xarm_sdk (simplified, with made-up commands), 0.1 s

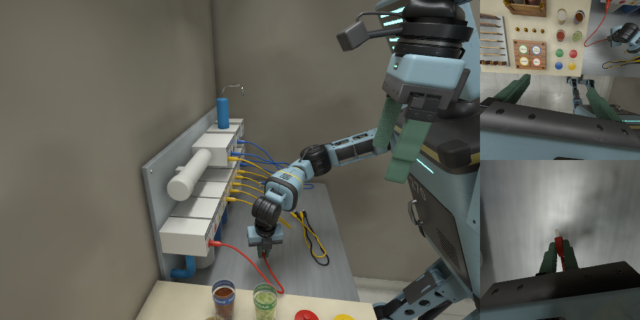R 546 -49 40, 6 -21 -98, -96 -26 0, 13. L 355 331 561, 13 -2 -99, -17 -99 0, 110. Base. Camera 496 688 693, 15 -91 -38, -99 -15 -3
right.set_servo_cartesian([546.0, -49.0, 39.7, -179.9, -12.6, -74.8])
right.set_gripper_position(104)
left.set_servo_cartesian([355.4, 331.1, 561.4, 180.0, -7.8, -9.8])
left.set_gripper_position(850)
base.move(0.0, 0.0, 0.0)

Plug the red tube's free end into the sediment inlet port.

right.set_servo_cartesian([547.5, -45.0, 73.6, -179.9, -14.6, -67.8])
right.set_gripper_position(4)
left.set_servo_cartesian([355.3, 331.2, 561.1, 180.0, -7.7, -9.8])
base.move(-0.1, 0.0, 0.0)
